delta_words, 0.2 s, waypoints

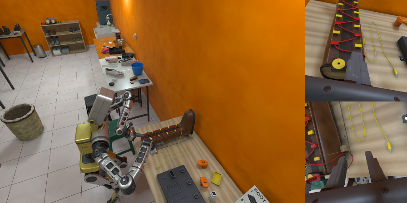R 2 1094 806, 22 88 43, 33 34 -88, 36. L -106 1097 945, 85 48 19, 22 0 -98, 0. Base. Camera 1286, -1 61 79, 100 1 0

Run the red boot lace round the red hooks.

R right 1 down 1 tipaway 0 L right 4 up 7 away 1 tipleft 1
